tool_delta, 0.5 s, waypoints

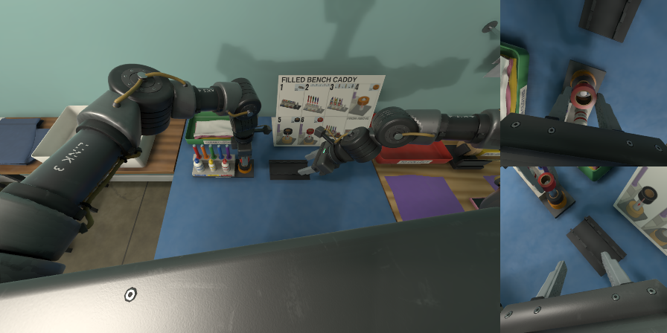R 201 572 350, -44 87 24, 48 0 88, 62. L -22 613 408, 0 100 0, 8 0 -100, 41. Camera 705, 0 86 51, 100 0 0

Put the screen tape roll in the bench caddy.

R500500500 L500500516500500500490
